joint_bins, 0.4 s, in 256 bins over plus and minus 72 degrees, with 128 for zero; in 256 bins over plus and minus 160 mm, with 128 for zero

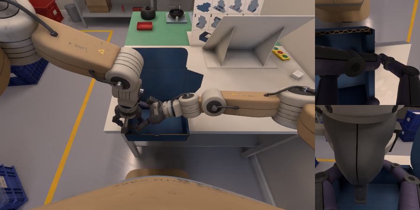R joints 63 21 -97 96 -12 4 148, 338 110 886, 0 94 -35, 100 0 0, 54, tips 0 -37 146, 0 34 146. L joints 101 -1 -118 100 -70 7 99, 329 118 833, -1 16 -99, 0 99 16, 38, tips 0 27 146, 0 -27 146. Torso joints 480. Base. Head 0 56. Camera 93 -1 1337, 56 0 -83, 0 -100 0

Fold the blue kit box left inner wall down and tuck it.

128 128 128 127 128 128 128 149 128 128 128 128 128 128 128 128 128 128 128 128 128 76 128 128 128 128 128 128 128 128 128 128 128 128
